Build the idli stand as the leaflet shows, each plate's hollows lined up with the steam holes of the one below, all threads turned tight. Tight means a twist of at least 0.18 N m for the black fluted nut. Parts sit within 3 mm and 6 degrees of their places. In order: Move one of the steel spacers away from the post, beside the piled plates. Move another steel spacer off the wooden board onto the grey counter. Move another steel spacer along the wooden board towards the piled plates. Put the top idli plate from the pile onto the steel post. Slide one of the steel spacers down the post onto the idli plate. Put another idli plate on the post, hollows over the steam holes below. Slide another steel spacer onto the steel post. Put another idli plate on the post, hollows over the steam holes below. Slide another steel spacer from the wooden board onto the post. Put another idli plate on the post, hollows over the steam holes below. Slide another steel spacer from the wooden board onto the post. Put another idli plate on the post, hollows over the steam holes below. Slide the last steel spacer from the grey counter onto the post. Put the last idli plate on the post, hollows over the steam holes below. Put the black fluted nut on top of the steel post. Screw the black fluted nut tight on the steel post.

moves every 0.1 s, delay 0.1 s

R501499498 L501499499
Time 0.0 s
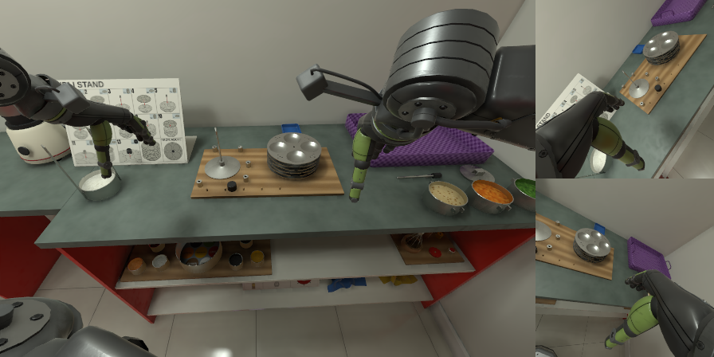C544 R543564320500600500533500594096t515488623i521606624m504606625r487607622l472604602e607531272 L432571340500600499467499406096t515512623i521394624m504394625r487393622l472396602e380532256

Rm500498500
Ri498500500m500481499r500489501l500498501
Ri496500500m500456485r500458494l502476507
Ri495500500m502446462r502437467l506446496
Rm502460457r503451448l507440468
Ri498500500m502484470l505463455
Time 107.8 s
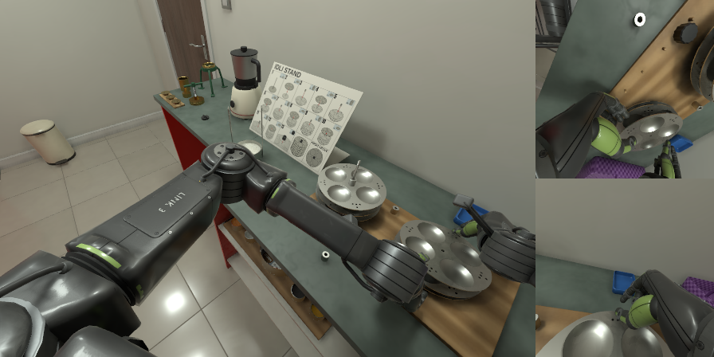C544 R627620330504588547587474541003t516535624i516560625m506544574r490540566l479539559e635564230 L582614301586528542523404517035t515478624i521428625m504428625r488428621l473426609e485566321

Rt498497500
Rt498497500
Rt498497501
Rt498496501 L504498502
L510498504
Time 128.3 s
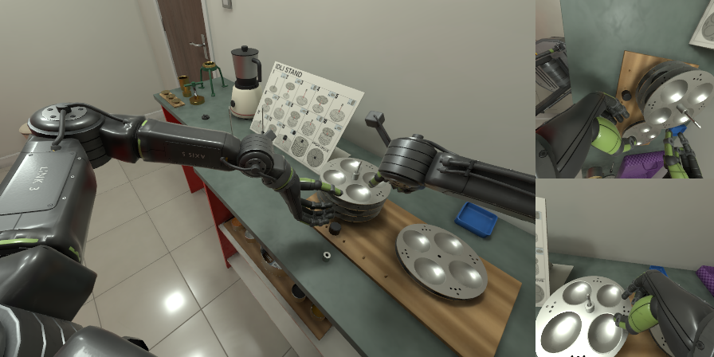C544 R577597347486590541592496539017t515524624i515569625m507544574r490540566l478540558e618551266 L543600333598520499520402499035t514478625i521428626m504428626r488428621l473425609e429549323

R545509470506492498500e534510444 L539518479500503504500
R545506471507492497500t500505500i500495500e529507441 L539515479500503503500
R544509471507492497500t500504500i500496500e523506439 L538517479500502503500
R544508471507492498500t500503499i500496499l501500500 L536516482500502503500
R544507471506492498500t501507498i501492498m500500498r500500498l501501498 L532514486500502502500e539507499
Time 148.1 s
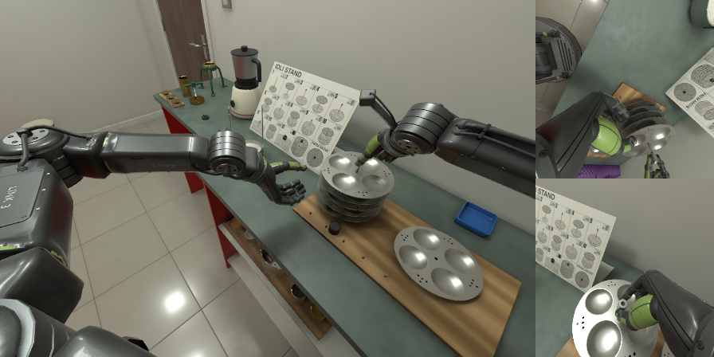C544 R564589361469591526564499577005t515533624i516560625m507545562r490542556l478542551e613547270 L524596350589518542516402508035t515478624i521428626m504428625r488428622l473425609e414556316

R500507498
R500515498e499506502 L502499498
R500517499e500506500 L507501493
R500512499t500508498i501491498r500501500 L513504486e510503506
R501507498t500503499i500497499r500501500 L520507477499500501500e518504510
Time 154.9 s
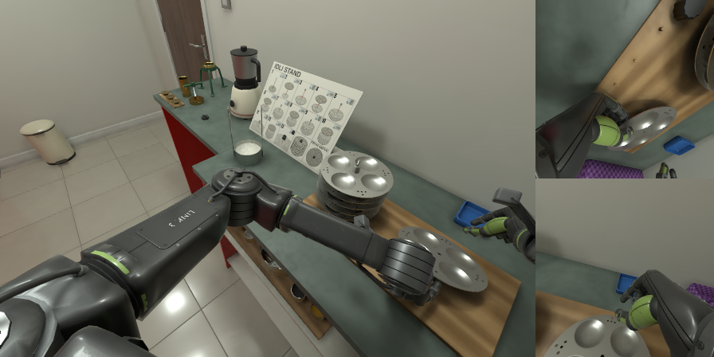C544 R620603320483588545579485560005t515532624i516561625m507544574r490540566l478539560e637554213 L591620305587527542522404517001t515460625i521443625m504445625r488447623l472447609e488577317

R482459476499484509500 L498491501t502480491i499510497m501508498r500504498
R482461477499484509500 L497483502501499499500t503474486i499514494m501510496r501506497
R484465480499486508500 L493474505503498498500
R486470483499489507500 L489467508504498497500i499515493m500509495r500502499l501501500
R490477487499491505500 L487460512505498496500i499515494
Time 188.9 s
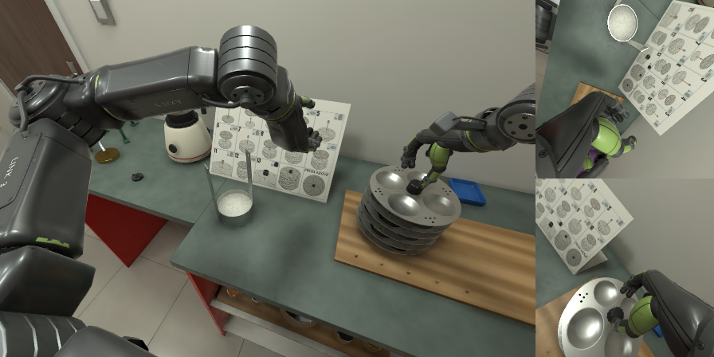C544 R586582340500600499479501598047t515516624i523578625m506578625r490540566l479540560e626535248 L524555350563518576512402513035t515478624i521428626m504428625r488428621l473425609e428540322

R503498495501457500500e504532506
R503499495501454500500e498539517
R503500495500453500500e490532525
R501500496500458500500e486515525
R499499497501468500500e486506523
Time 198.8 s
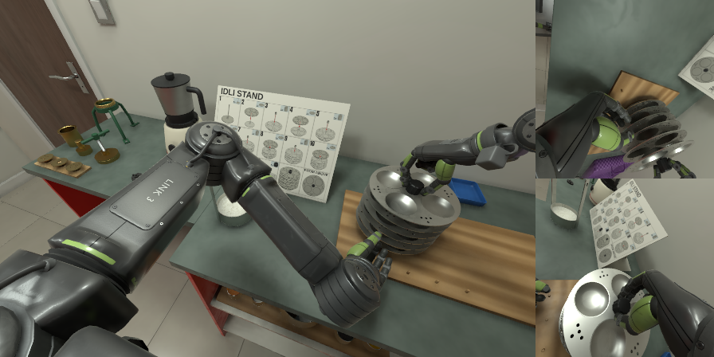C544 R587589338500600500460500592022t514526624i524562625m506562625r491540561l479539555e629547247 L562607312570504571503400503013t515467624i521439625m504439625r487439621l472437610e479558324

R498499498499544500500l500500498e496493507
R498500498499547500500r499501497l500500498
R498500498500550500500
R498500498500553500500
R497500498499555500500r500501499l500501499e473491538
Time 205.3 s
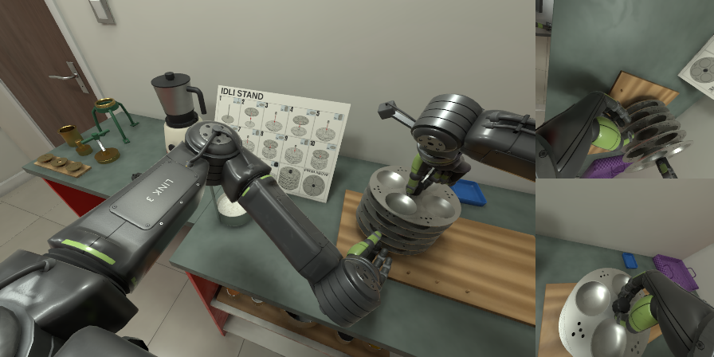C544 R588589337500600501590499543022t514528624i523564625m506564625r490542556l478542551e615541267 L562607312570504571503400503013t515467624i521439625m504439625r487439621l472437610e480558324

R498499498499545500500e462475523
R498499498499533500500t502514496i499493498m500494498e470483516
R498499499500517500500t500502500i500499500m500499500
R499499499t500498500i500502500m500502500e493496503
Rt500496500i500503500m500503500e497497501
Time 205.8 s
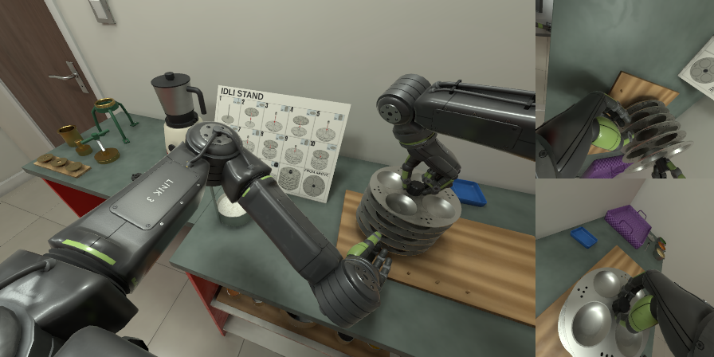C544 R588589337501600500597499475023t515527624i524565625m506565625r490543556l478542551e599531276 L562607312570504571503400503013t515467624i521439625m504439625r487439621l472437610e480558324

Rt500493500i500507500m500508500r500499501l500499501
Rt500493500i500508500m500508500r500499502l501497503
R499499499t500496500i500505500r500498506l500499504
Rr500499504l501498504
R499498499500495500500r500499507l501499505e501496497
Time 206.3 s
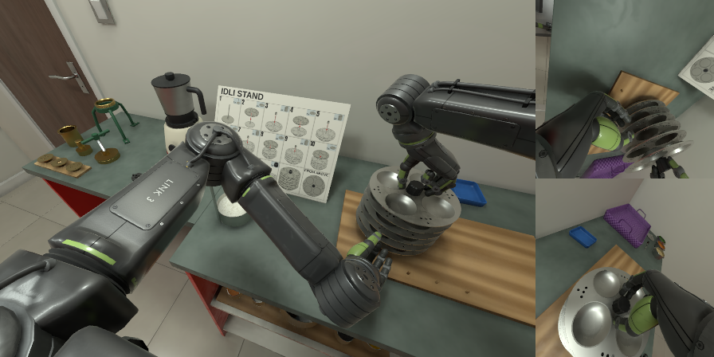C544 R588590337500600500597500475040t514519624i524574625m506574625r490541560l478540554e598530277 L562607312570504571503400503013t515467624i521439625m504439625r487439621l472437610e480558324

R499498499500481500500t501500500e508490490
R500498499500466500500r500499503l500500503
R500498499500455500500r500500501
R500499499500448500500r500500501l500500501
R499499499501446500500
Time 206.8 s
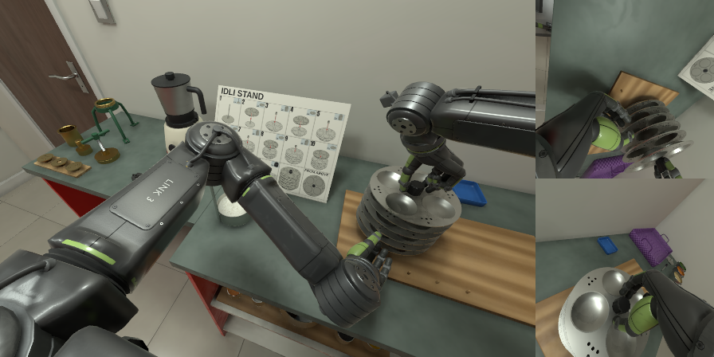C544 R588589337500600499598500520040t515519624i524574625m506574625r490540565l479539559e606526270 L562607312570504571503400503013t515467624i521439625m504439625r487439621l472437610e480558324

R499499500501445500500
R499498500500445500500e532511464
R499499500500447500500
R498498500501452501500
R498499500501457501500
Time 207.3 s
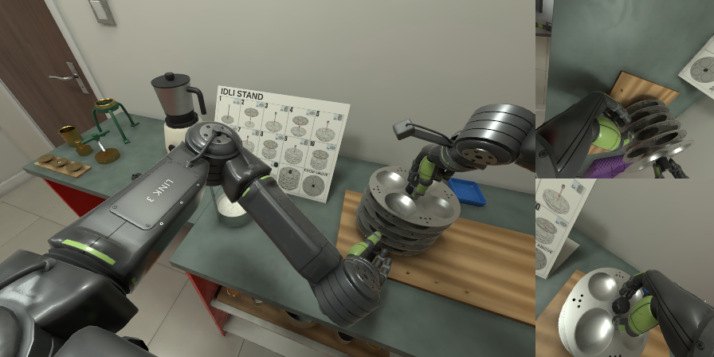C544 R588589337501600500526500597040t515519624i524574625m506574625r490540566l479539559e625533249 L562607312570504571503400503013t515467624i521439625m504439625r487439621l472437610e479558324

R499499500500459500500
R499499500500460500500e505513496
R499498500501461500500
R499498500501459500500e501531510
R499499500500457500500e496541520
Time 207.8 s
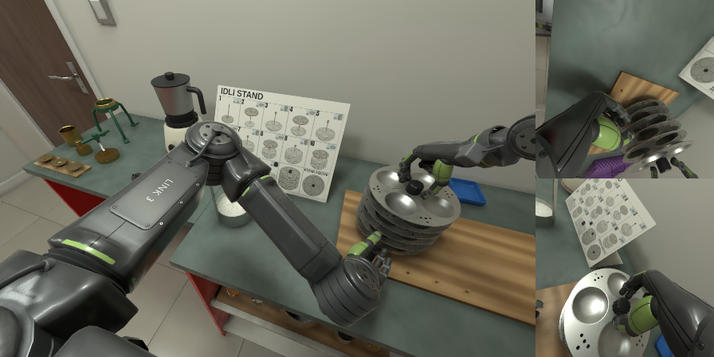C544 R587589338500600501452500588040t515519624i524574625m506574625r490540566l479539559e628542248 L562607312570504571503400503013t515467624i521439625m504439625r487439621l472437610e479558324

R499501499500458500500e490536526
R498500499500460500500
R498498499500469500500
R498498499501485499500
R498499498501496499500
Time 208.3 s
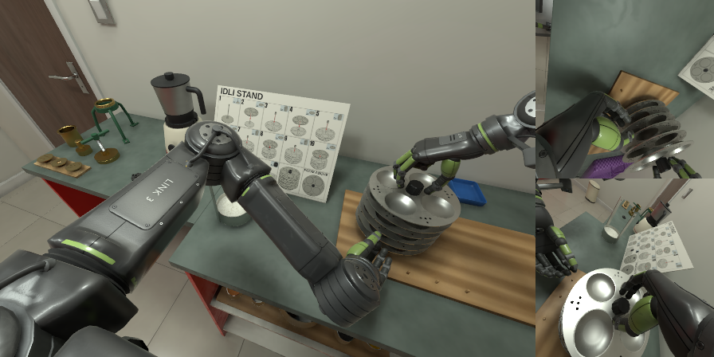C544 R587589337499600500409499542040t515519624i524574625m506574625r490540566l479539559e623553258 L561607312570504571503400503013t515467624i521439625m504439625r487439621l472437610e479558324

R499499498
hold
Rt500505500i500495500m500495500
R499499500499500500500
Rt500505500i500495500m500495500
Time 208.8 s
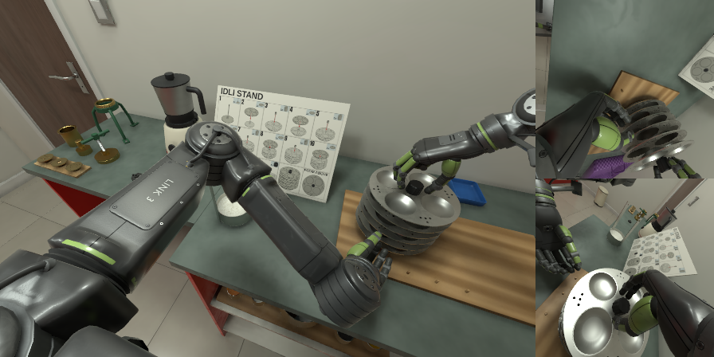C544 R587589337499600501408499538038t515520624i524573625m506573625r490540566l479539559e623553258 L562607312570504571503400503013t515467624i521439625m504439625r487439621l472437610e479558324

Rt500504500i500495500m500495500
Rt500501500i500495500m500495500
Rt500499500i500495500m500495500
Ri500497500m500495500
Rt500505499i499498499m500498499
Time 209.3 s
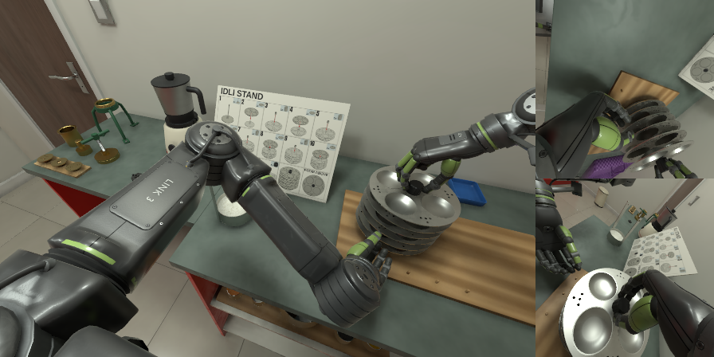C544 R587589337499600500408499538026t515524625i524565626m506565626r490540566l479539559e623553259 L562607312570504571503400503013t515467624i521439625m504439625r487439621l472437610e479558324

R499499499500507499500t501515497i499494498m500495498r500500498l500500498
R499500499500521499500t502523494i498491497m499492496r500500497l501500497
R499499500500533500500t502523493i498489497m499490496r500500497e513494479
R499499499500540500500t503523493i498488496m499489495r500500497l501501497e513486476
R499500499500543500500t502520494i499489497m500490496r500500497
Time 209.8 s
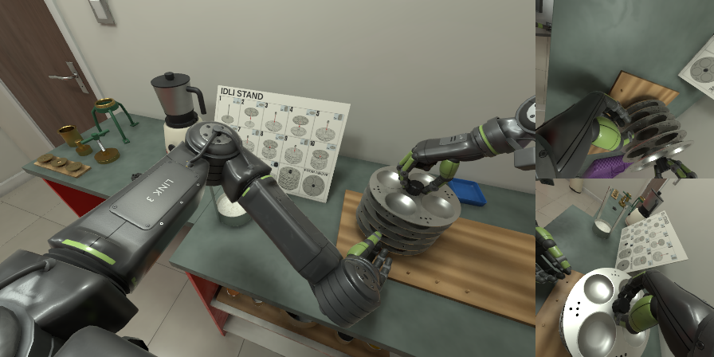C544 R587589338500600499422500562022t514527624i523564625m506564625r490540563l479539557e626552253 L562607312570504571503400503013t515467624i521439625m504439625r487439621l472437610e479558324

R499500499500543501500t502516496i499490497m500492497r500500497l500500498
R499500499500542501500t503518495i499489497m500491497r500500497l500500498
R498500499500543500500t503522493i498488496m500489495l500500498e497481501
R498500499499544500500r500501497l500501498
R498500499500544500500t504522493
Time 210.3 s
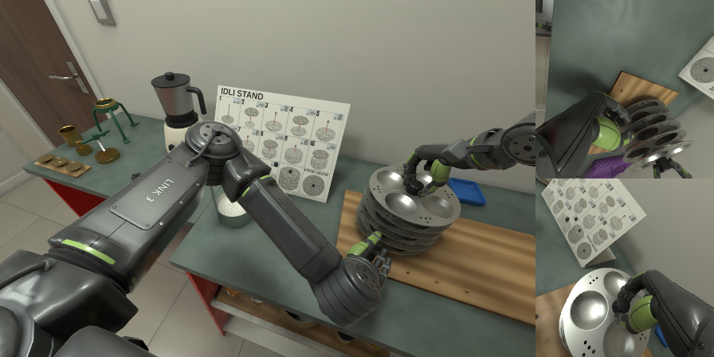C544 R588589338499600500498500600022t514527624i524564625m506564625r490540559l479540553e628541248 L562607312570504571503400503013t515467624i521439625m504439625r487439621l472437610e479558324

R498500499500548500500l500501499e484486524
R498500499499553500500m499489496r499501499l500501499
R498500499499555500500
R498500499499555500500e467493539
R498500499499556500500m500490496r500501499
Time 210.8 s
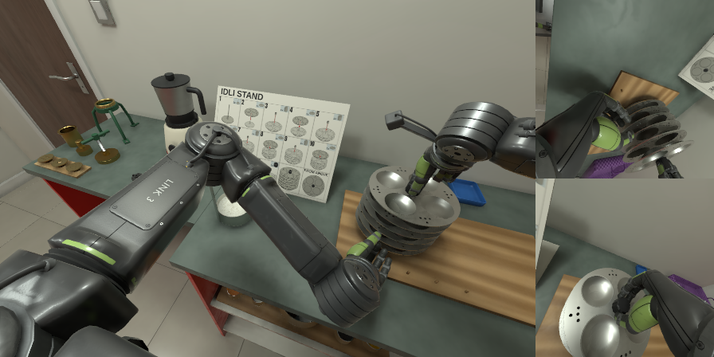C544 R588590338499600501579500561022t514527624i524564625m505563625r490542557l478541551e616535264 L562607312570504571503400503013t515467624i521439625m504439625r487439621l472437610e480558324

R498500499499555500500e460490535
R497500499498549500500e459481528
R497500499499541500500t504520495i498490497m500492497e462481522
R498499499499526500500t501508498i499496499m500496499
R498499499t500499500i500501500m500501500
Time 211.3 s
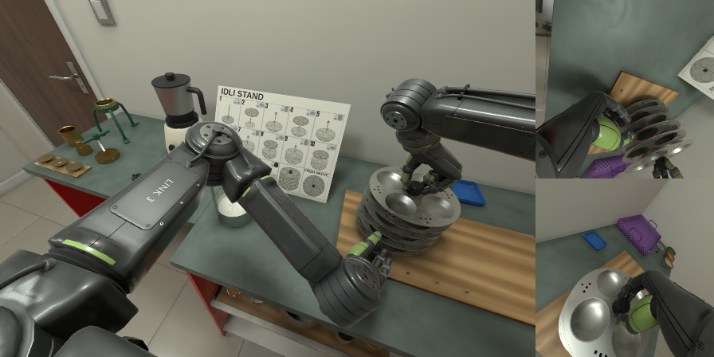C544 R588590337501600501598500479022t514526624i524564625m506564625r490542556l478541551e599529276 L562607312570504571503400503013t515467624i521439625m504439625r487439621l472437610e480558324

Rt500497500i500503500m500502500
Rt500496500i500504500m500504500
Rt501493500i500509500m500509500r500500503l500500502
Rt501495500i500507500r500499504l500499503
Rt501498500r500497504l501498506
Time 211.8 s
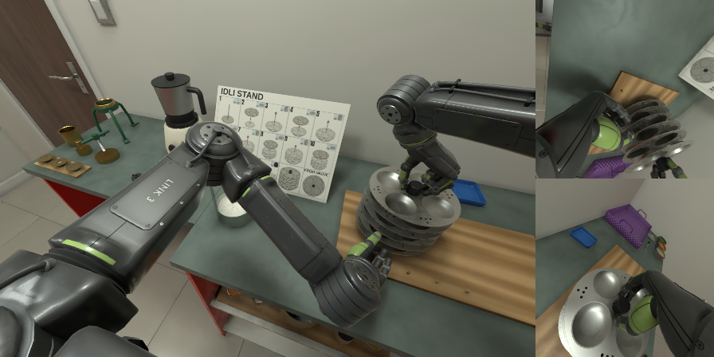C544 R588590337500600500597500476037t514520624i524571625m506571625r490542558l478541552e598529276 L562607312570504571503400503013t515467624i521439625m504439625r487439621l472437610e480558324

Rr500499505
R499499499500489500500m501500500r500499504l500500503e504495495
R499499499501473500500r500501503l500500502
R500498499501460500500r500500502l500500502
R500498499500451500500r500500502e530493472
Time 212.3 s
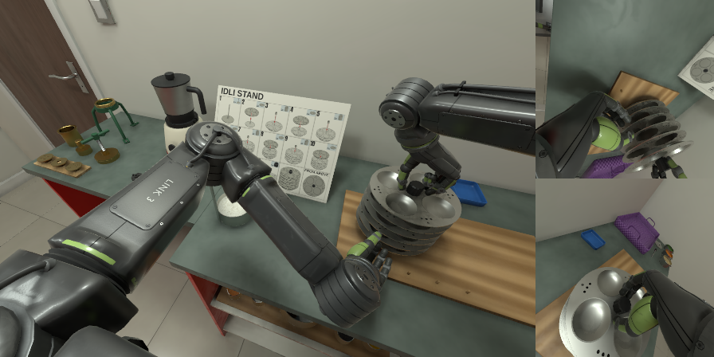C544 R588590337500600501600500494040t515519624i524574625m506574625r490540564l478540558e601527273 L562607312570504571503400503013t515467624i521439625m504439625r487439621l472437610e480558324

R500498499500446500500
R499499499500445500500r500500501
R498498499500445500500e533509464
R499499500500446500500
R499498500501450500500
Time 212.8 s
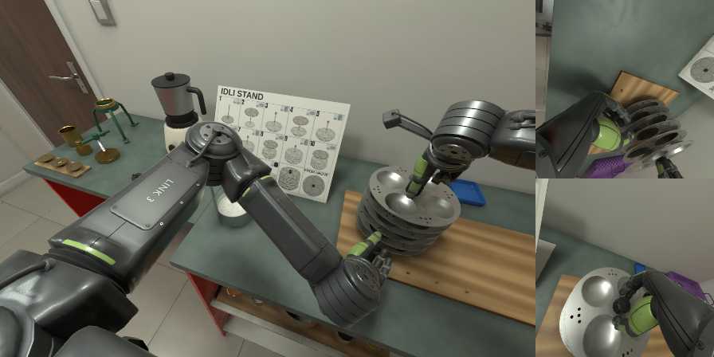C544 R588590337500600499560501580040t515519624i524574625m507574625r490540566l478540559e618527256 L562607312570504571503400503013t515467624i521439625m504439625r487439621l472437610e480558324

R499499500501455501500e517513478
R499499500501458501500
R499499500500460500500
R499499500500460500500
R499498500500460500500e504533506
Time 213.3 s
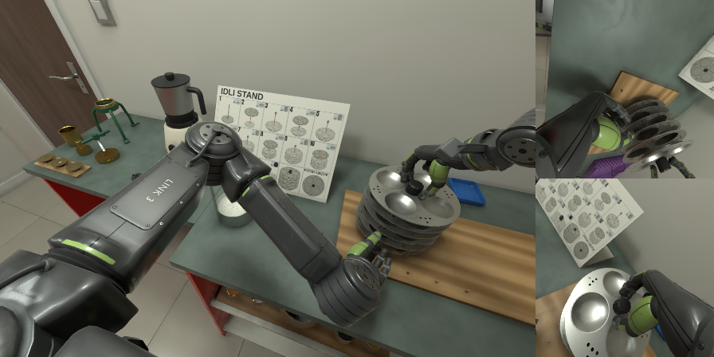C544 R587590338500600499480500598040t515519624i524574625m507574625r490540566l478540559e627535246 L562607312570504571503400503013t515467624i521439625m504439625r487439621l472437610e479558324

R499499500501458500500e500542514
R499500499500457500500e492539524
R498500499500458500500
R497499499501463500500
R498497499501477499500
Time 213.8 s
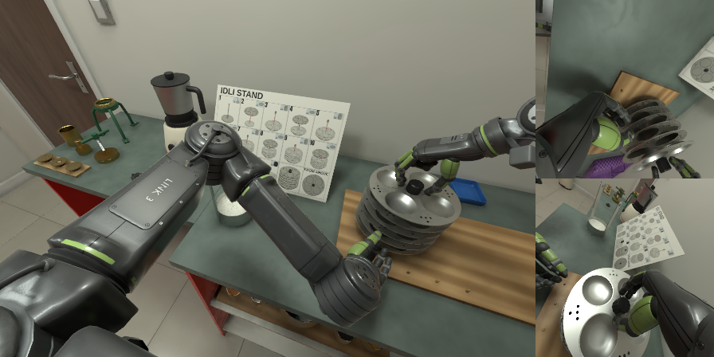C544 R587589338499600499414499550040t515519624i524574625m507574625r490540566l478540559e623552257 L561607312570504571503400503013t515467624i521439625m504439625r487439621l472437610e479557324

hold
hold
R499499499500500500500
hold
hold
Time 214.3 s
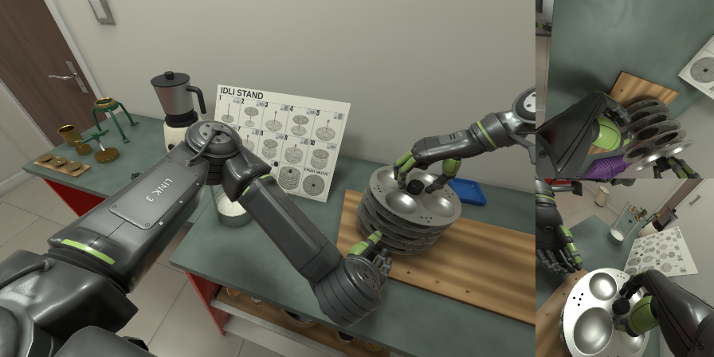C544 R587589337499600499407500538040t515519624i524574625m507574625r490540566l478540559e622552259 L562607312570504571503400503013t515467624i521439625m504439625r487439621l472437610e479558324

hold
hold
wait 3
R498498499t500505500i500496500m500495500
R498498499501500499500
Ri500496500m500495500
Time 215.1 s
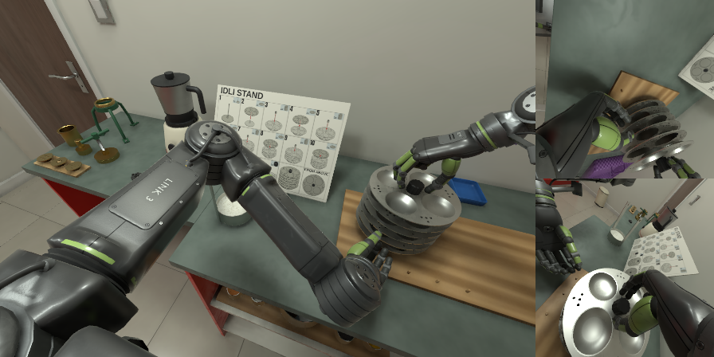C544 R587589337499600499407500538035t515522624i524572625m507571625r490540566l478540559e622552259 L562607312570504571503400503013t515467624i521439625m504439625r487439621l472437610e479558324

Rt500504500i500496500m500495500
R498498500t500504500i500496500m500495500
Rt500499500i500496500m500495500
Ri500496500m500495500
R498499499500503500500i500496500m500499500
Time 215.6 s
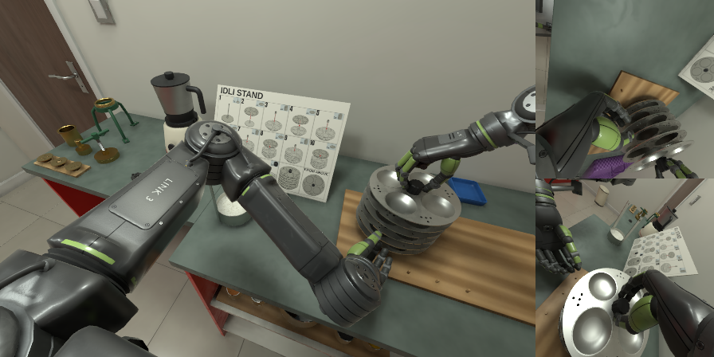C544 R587588338500600500407500538027t515523625i524565625m507564626r490540566l478540559e622552259 L562607312570504571503400503013t515467624i521439625m504439625r487439621l472437610e479558324

R499499499500515500500i500495500
R500500499500528500500i500495500
R500500499501538500500t500505499i499499499m500497499
R500500499501542500500t501513498i499496498m499494498r500500498l501500499
R500500499500543500500t502520495i498492497m499490496r500500497l501500497
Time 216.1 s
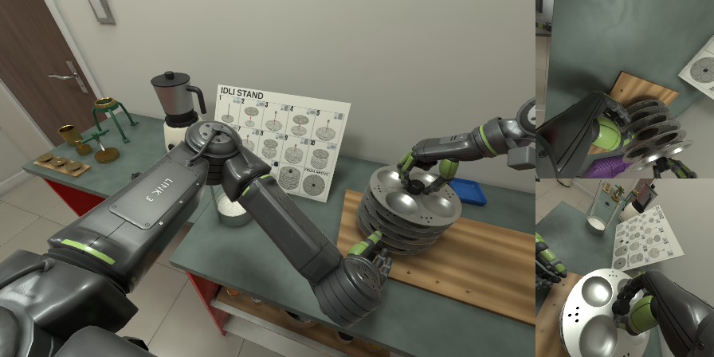C544 R587589338500600500433500575024t514524624i524562625m507564625r490540566l478540559e628550249 L562607312570504571503400503013t515467624i521439625m504439625r487439621l472437610e480558324

R499500499500543500500t503522494i498488496m499488495r500500497
R499499499500543500500r500500497l500500497
R499499499500544501500t502521494i498487496m500487495r500500497
R499499499500547501500r500500497l500500498
R498499498499550500500r500500497l501501498
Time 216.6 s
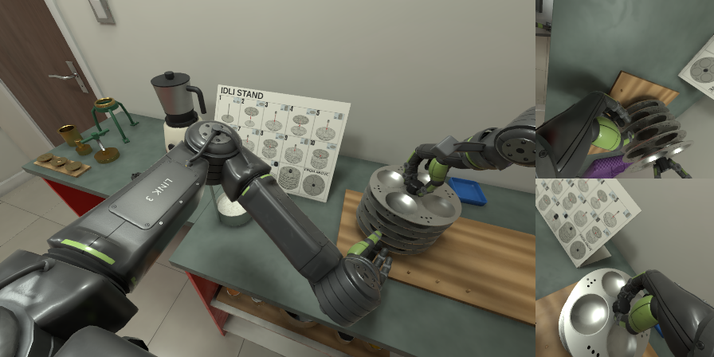C544 R587589338500600501508499600021t515526624i524562625m506563625r490540561l479540555e628544249 L562607312570504571503400503013t515467624i521439625m504439625r487439621l472437610e479558324

R498500498499553500500
R498500498499555500500i497488496r500501498l500501498e473490538
R498499498499556500500
R497500498499556499500e464492539
R497500498498556500500r500501498l500501498e459481535
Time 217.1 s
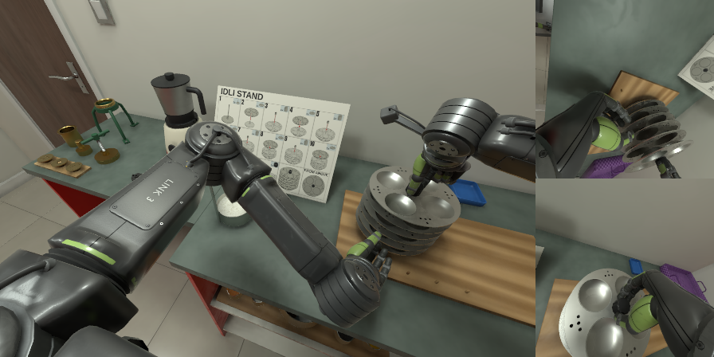C544 R588590337500600501588500547022t514526624i524562625m507563625r490541558l479541552e613540268 L562608312570504571503400503013t515467624i521439625m504439625r487439621l472437610e480558324

R496500498498550500500e458473528
R496500498499542500500t503521494i498489496m499488495e463479522
R496499498499529500500t501510498i499495499m499494498r500500501l500500501e473487514
R496499498499513501500t500499500i500501500m501500500e485492507
Rt500497500i500502500m500502500e494496502
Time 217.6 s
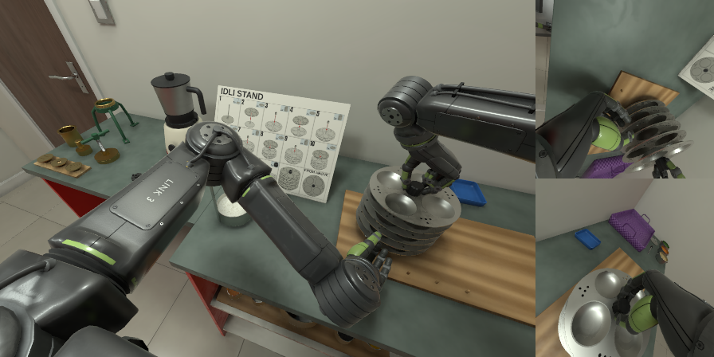C544 R588589337501600500597499476023t514526624i524562626m506563626r491541557l478542551e598530276 L562607312570504571503400503013t515467624i521439625m504439625r487439621l472437610e480558324

Rt500496500i500504500m500504500
R497499499t500492500i500511500m500510499r500499502l500500501
Rt500496500i500511499m500511499r500499504l501498505
R498499499500500500500t501498500i499507499m500506499
Ri499501500m500501500l500499502
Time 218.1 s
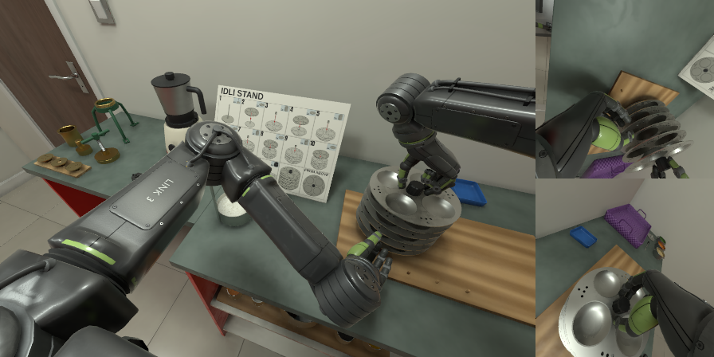C544 R587589337500600500597500475040t514519624i525573625m507574625r491541559l478541554e598529277 L562607312570504571503400503013t515467624i521439625m504439625r487439621l472437610e480558324

R499499499500491500500r500500502l500500502e502493496
R500499499500476500500
R500498499500462500500r500500502
R500499499500452500500t500501500r499500502l500500502
R500498499501447500500
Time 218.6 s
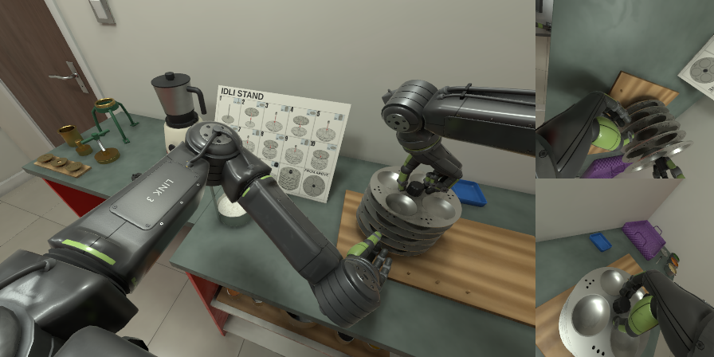C544 R588590337500600499599500517041t515519624i524574625m507575625r491540563l479540558e607526269 L562607312570504571503400503013t515467624i521439625m504439625r487439621l472437610e480558324

R499498500501446500500r500500502
R498498500500445500500r500500502l501499501
R498499500500445500500e531512464
R499499500500449501500
R499498500501454501500
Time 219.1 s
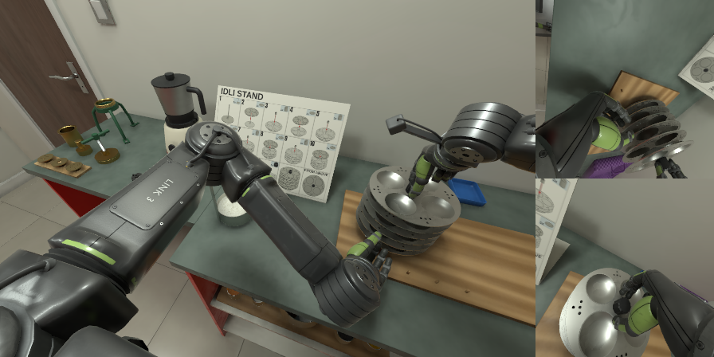C544 R587589337501600500537500593040t515520624i524574625m507575625r490540566l479539560e624531251 L562607312570504571503400503013t515467624i521439625m504439625r487439621l472437610e479558324

R499499500501457500500
R499499500500459500500e508513491
R499499500500461500500
R499498500501461500500e504525503
R499499500500459500500e500536513
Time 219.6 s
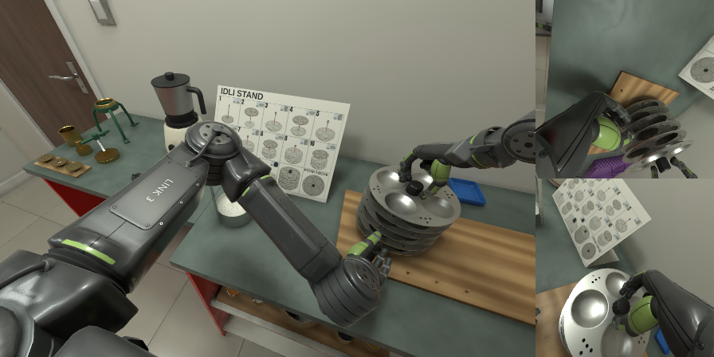C544 R587589338500600500468500595040t515520624i524574625m507575625r490540566l479539560e628537246 L562607312570504571503400503013t515467624i521439625m504439625r487439621l472437610e479558324

R499499499500456500500e494540521
R498500499500458500500
R498500499500462500500
R498498499501474500500
R498498499501489499500
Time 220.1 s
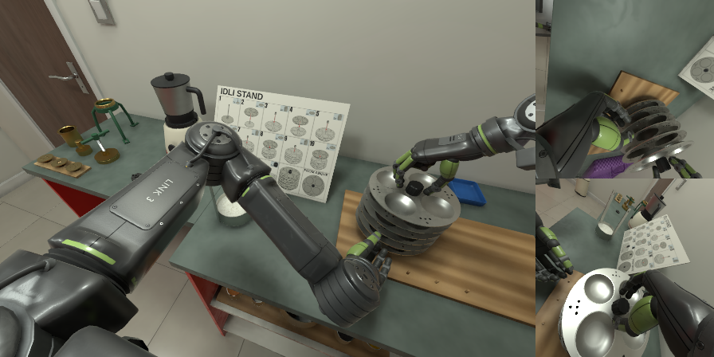C544 R587589338499600500409499542040t515520624i524574625m507575625r490540566l479539560e623552258 L561607312570504571503400503013t515467624i521439625m504439625r487439621l472437610e479558324

hold
hold
R500499499500500500500t500502500i500498500m499498500
Rt500505500i500495500m499495500
R499498499i500495500m500495500
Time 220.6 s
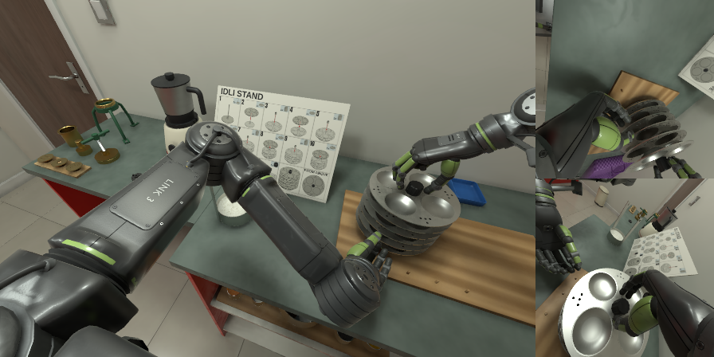C544 R587589337499600500407499538038t515521624i524573625m506574625r490540566l479539560e623552258 L562607312570504571503400503013t515467624i521439625m504439625r487439621l472437610e479558324

Rt500504500i500495500m500495500
Rt500504500i500495500m500495500
Rt500499500i500495500m500495500
Ri500495500m500495500
R498499499500502500500i500499500m500495500
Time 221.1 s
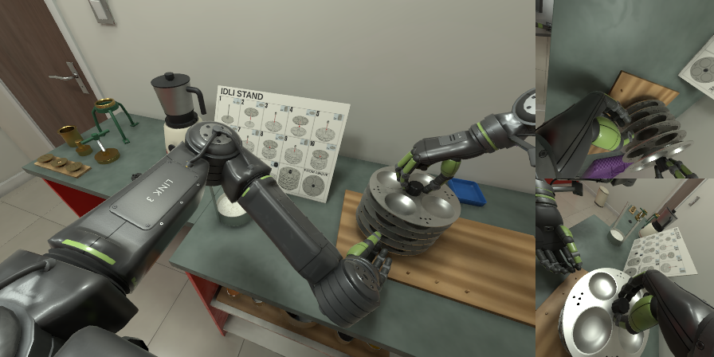C544 R587589337499600500407499538027t515524624i524565626m506566625r490540566l479539560e623552258 L562607312570504571503400503013t515467624i521439625m504439625r487439621l472437610e479558324

R499500499500515500500t500506499i500498499m500499499l500500499
R500500499500529500500t501515497i499494498m500496498r500500498l500500498
R500499499500538500500t502522494i499491497m500492496r500500497l500500497e513491478
R499499499500542500500t502515496i499492498m500493497r500500497l501500497
R498500499500543500500t503513497r500500497e507482483
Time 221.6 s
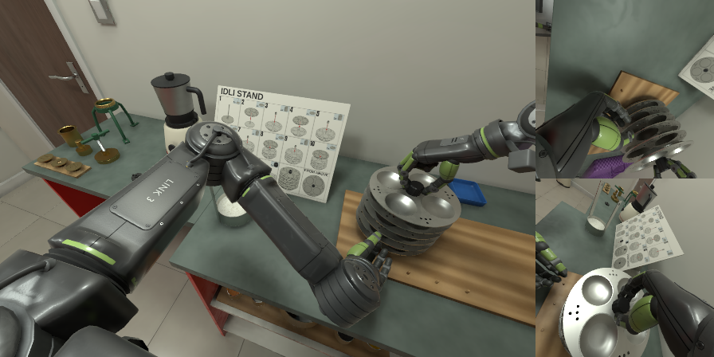C544 R587590337500600500433500574022t514527624i524564625m507564625r490540564l479539558e628549249 L562607312570504571503400503013t515467624i521439625m504439625r487439621l472437610e479558324

R498499500500543500500t503514497i498491498m499492497r500500497l501501497
R498499499500543500500t504518495i498490497m499491496r500500497
R498499499500543501500t504521494i498489496m499490496r500500497l500500498e495483505
R499499499500544501500r500501497l500500498
R499499499499546500500l500500498
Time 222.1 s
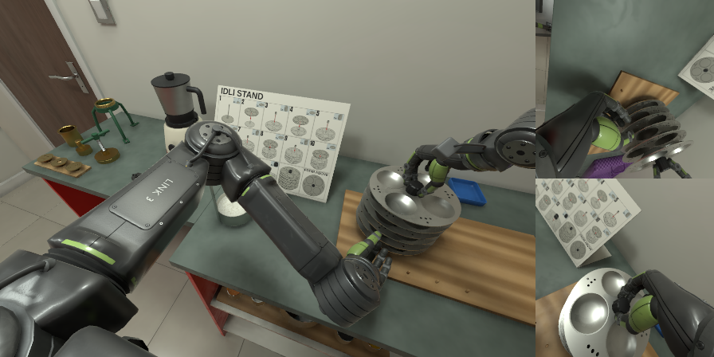C544 R588589337500600501499499600022t514527624i524563625m506563624r490540560l479540554e628541247 L562607312570504571503400503013t515467624i521439625m504439625r487439621l472437610e479558324

R498499499499551500500r500501498l500501498
R498499499499555500500e473489537
R498499499500556500500
R498499499499555499500t505520494r499501499l500501499e465495539
R498500499499555500500e461492537
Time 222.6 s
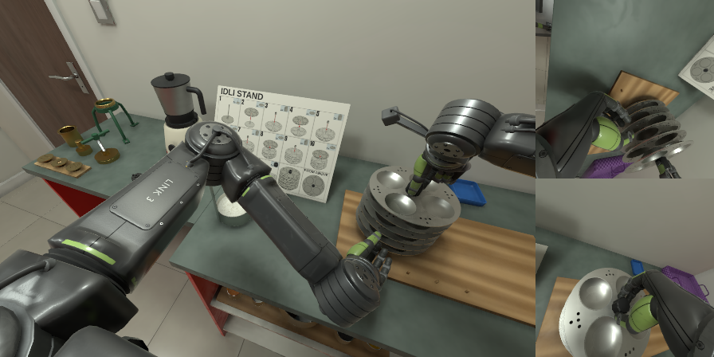C544 R588590337500600501586500551021t514527624i524563625m505563624r490541557l478541552e613535266 L562607312570504571503400503013t515467624i521439625m504439625r487439621l472437610e480558324

R498500499499552500500e459484531
R498499499499545500500m500491497r500502499e461482524
R498499499499532500500t503512497i499494498m500495498r500501500e469487517
R498499499500516500500t500501500i500499500m500499500r500499500
Rt500498500i500502500m500502500
